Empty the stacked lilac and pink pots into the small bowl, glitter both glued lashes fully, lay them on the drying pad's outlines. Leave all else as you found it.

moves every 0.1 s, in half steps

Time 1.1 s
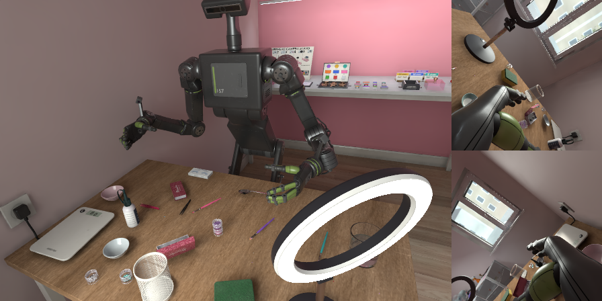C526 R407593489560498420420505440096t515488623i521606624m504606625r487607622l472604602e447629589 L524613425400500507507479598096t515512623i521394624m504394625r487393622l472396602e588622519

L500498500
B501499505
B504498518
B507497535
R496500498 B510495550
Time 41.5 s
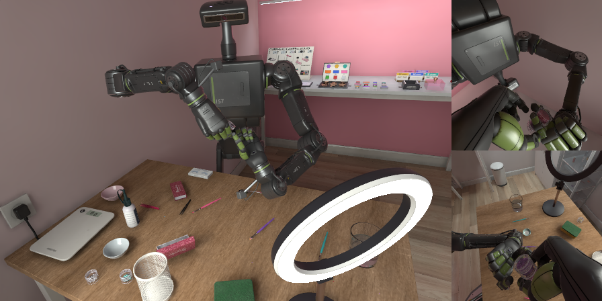C526 R494579440531580551542537417002t514531623i517550623m506546561r490543556l478542551e406541480 L499578441460411478521514403025t518481625i515425625m506457574r490460566l479461560e573615484

hold
Lt503501500
hold
Lt502500500
hold
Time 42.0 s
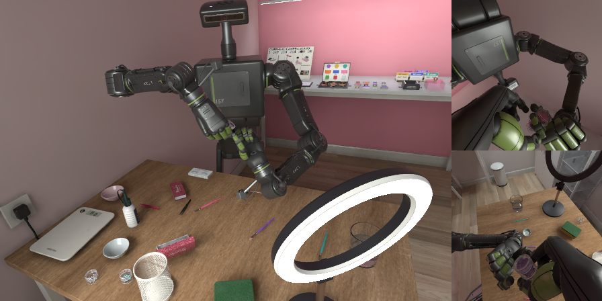C526 R494579440531580551542536417002t514531623i518550623m506546561r490543556l478542551e406541480 L499578441459411478521514403026t518482624i515425625m506457574r490460566l479461560e573615484

Lt501500500
Lt501500500
Lt501500500
Lt500499500
hold
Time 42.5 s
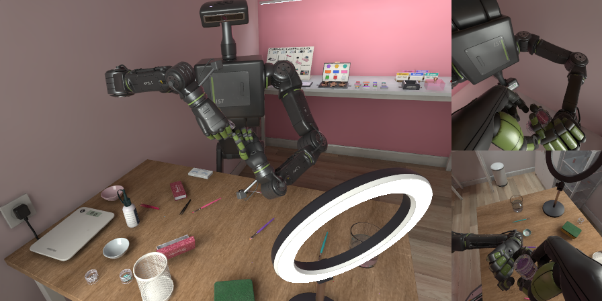C526 R494578440531580551543536417002t514531623i518549623m506546561r490543556l478542551e406541480 L499578441459411478521514403026t516482624i515425625m506457574r490460566l479461560e573615484

hold
Rt506537483i506469480
Rt505530489i505476487m500499501r500500499l500500499 Lt501499500
Rt504529489
hold
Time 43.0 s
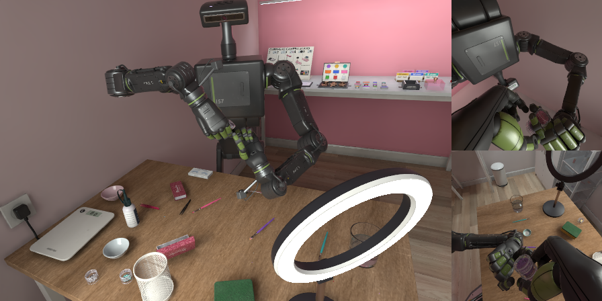C526 R494578440531580551543536417002t514530623i517549623m506546561r490543555l478542550e406541480 L499578441459411478521514403026t516482624i515425625m506457574r490460566l479461560e573615484

Rt504531488i505476487m500499502l501500500 Lt500499500
hold
hold
hold
hold
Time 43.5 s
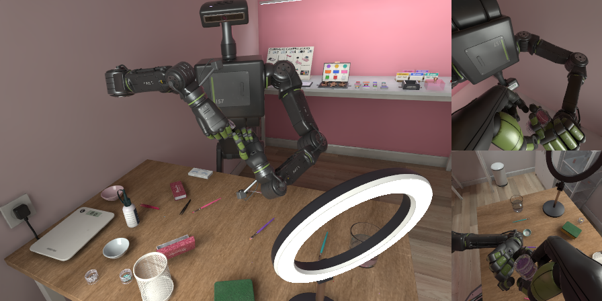C526 R494578440531580551543536417002t515530623i517549623m506546561r490543555l478542550e406541480 L499578441459411478521514403026t515482624i515425625m506457574r490460566l479461560e573615484

hold
hold
Lt500499500
hold
hold
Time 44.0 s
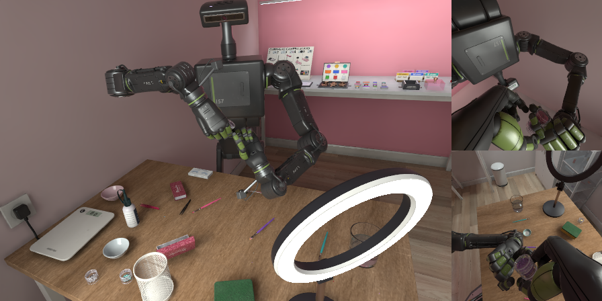C526 R494579440531580551543536417002t515530623i517549623m506546561r490543555l478542550e406541480 L499578441459411478521514403026t515482624i515425625m506457574r490460566l479461560e573615484

hold
hold
hold
Rt502531488
L502494501
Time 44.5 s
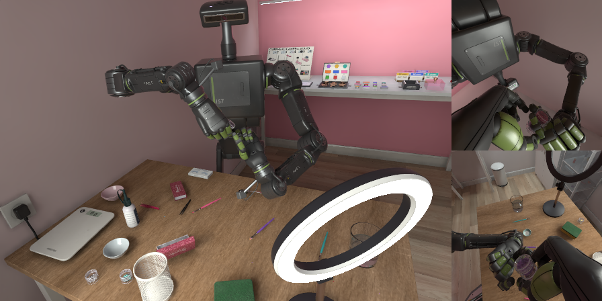C526 R494579440531580551543536417002t515530623i517549623m506546561r490543555l478542550e406541480 L499578441459411478521514403026t515482624i515425625m506457574r490460566l479461560e573615484

L506486500
L506480500
L504478500
L503478499
L499478497t500501500e505488489
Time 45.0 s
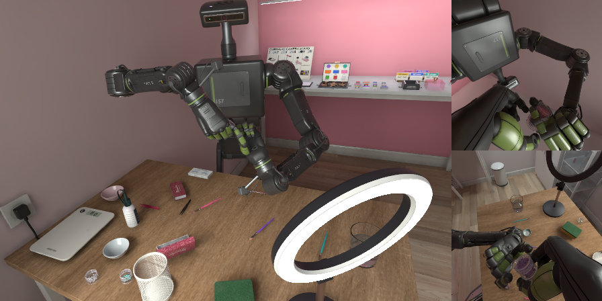C526 R494579440531580551543536417002t515530623i517549623m506546561r490543555l478542550e407541480 L500573440459411478521514403025t515481624i515425625m506457574r490460566l479461560e575614483

L494480498
L494484498
L494488500
L491492501
L491496501
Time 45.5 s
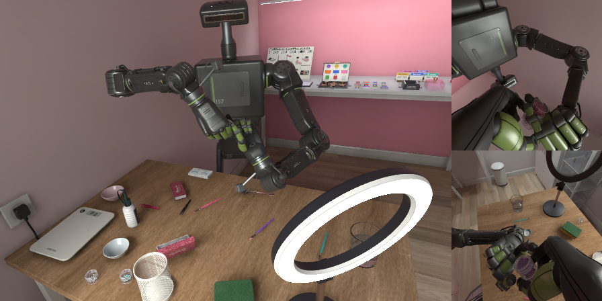C526 R494579440531580551543536417002t515530623i517549623m506546561r490543555l478542550e407541480 L498570439459411479521514403026t515482624i515425625m506457574r490460566l479461560e574612481

L493502501
L495504502
hold
Lt501500500
L499498502
Lt502500500
Lt502495500i500504500
Rt502535485i505474485 L499498502
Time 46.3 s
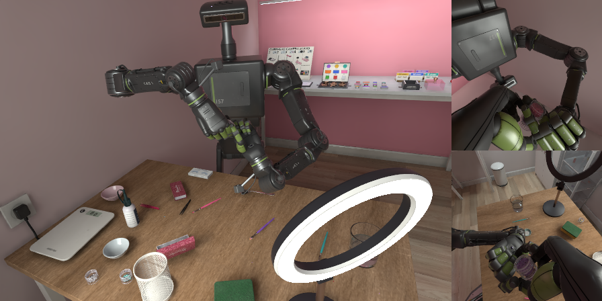C526 R494579440531580551543537417002t515530623i517549623m506546561r490543555l478542550e406541480 L497570439459411479521514403026t514482624i515425625m506457574r490460566l479461560e573612481

Rt503538482i506470481 L497498501501500498500i500504500
Rt502533487i505476487 L497496501t501496500i499504500
Rt503534486i505475486 L497494501t502496500i500504500
Rt506537483i506470480 L497492503t502496500i500504500
Rt507541480i508466476 L497490503t502495500i500504500
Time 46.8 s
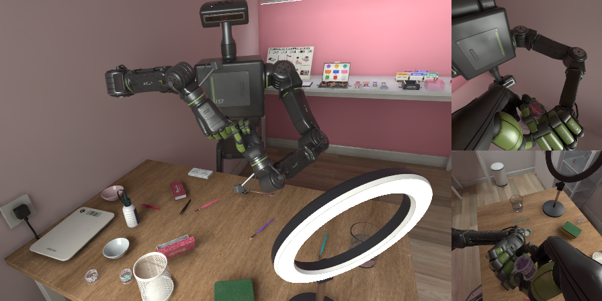C526 R494579440532580551542536417002t514530623i518548623m506546561r490543555l478542550e406541480 L497570439458412478521514403018t513477624i515431625m506457574r490460566l479461560e573612481

L497490501t502495500i500504500
Ri507468478 L497490501t502495500i500504500
L497490503t502495500i500504500
L497490503t502495500i500505500
L497492501t502494500i500505500
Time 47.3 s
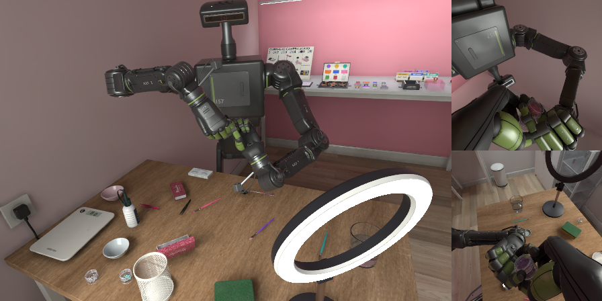C526 R494578440532580551542536417001t516530623i518547622m506546561r490543555l478542550e406541480 L496568439458412478521514403012t513474625i515436626m506457574r490460566l479461560e573611481

L496492500t502494500i499500500
Lt502494500i500499500
L497494503t502497499i501504499
Lt502493498i501509498m500500499r500500498l500500499
Lt503489497i502513497m500500497r500500497l500500497
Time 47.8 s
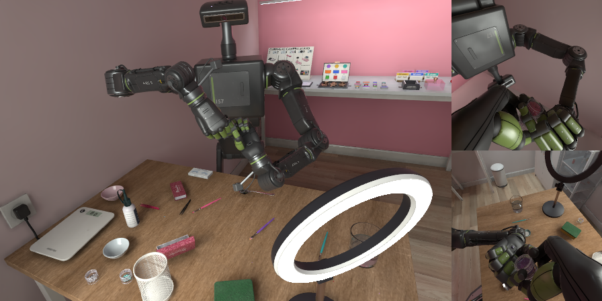C526 R494578440532580551542536417001t516530623i518547622m506546560r490543555l478542550e406541480 L496568438458412478521514403009t513472625i516437626m506457573r490460566l479461560e573611480

Lt503487496i502513496m500500497
Li502511497m500500497r500500497
Lt504482495i502514495m500500497r500500497l500500498
Rt503540480 Lt505469488i504526487m500500497r500500497l500500498
Lt507459479i507536478m500500497r500500497l500499498
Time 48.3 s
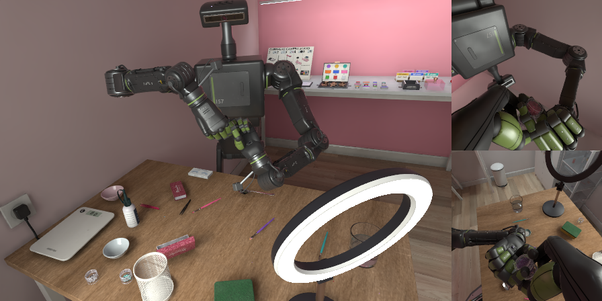C526 R494579440532580551542536417001t516530623i518547622m506546561r490543555l478542550e406541480 L496568439458412478521514403004t513468624i517443624m506456568r490460561l479461556e573611480

Lt508459479i507535478m500500497r500500497l501499498
Rt504540480 Li506533480m500500498l501499498
Lt510464481i506532480m500500498r500499498l500499498
Ll500500498
hold
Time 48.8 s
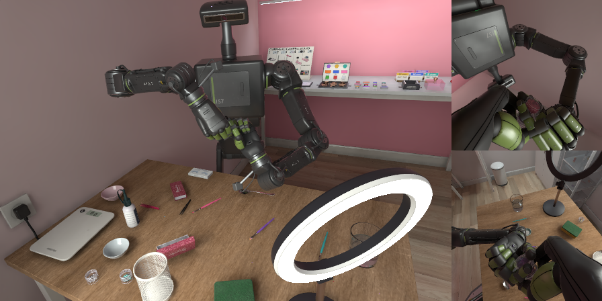C526 R494579441531580552542537417001t517531623i518547622m506546561r490543555l478542550e406542480 L496567438458412478521514403000t511464622i517446623m506453564r491460558l479459553e573611480

Lt510464482r499499498l500499499
hold
hold
R502494501494504500500 L498502504504496502500t511464481r500498499
R502494501487510499500 L498502504510490502500
